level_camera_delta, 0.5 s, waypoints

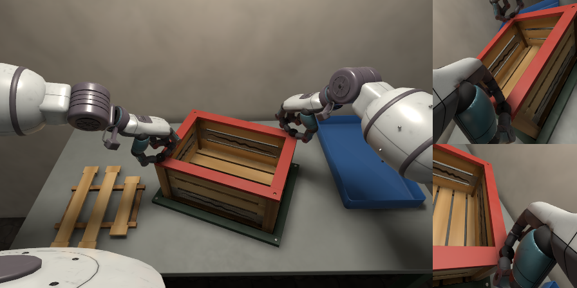R 214 580 613, 0 100 0, -62 0 79, 11, tips 26 35 133, 26 78 135, 9 55 79. L -179 577 525, 0 100 -1, -81 0 -59, 11, tips 24 -36 133, 26 -78 136, 9 -56 79. Base. Camera 764, -2 71 71, 100 3 0

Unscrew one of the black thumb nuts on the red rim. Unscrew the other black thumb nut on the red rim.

R499501501499414501489t498506497i501493497m500501499 L497501498501413501489t500495498i501507497m500501500 B501500500
